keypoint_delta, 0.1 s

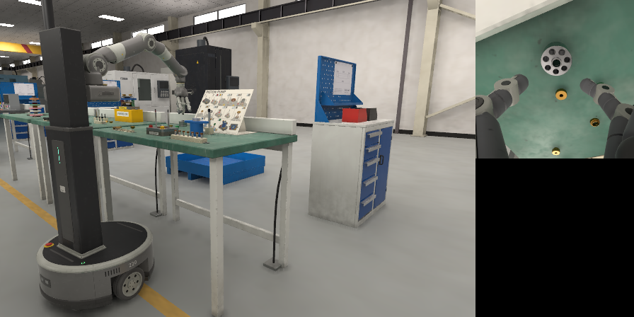R -422 101 2278, -1 100 -1, 43 0 -90, 74, tips 0 -50 176, 30 125 157, 0 47 178, -30 121 160. Base. Camera 1065, 0 20 98, 100 0 0

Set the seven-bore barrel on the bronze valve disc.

R504525506503500498499501506t500501500i500500500m500500500r500504496 B500500500
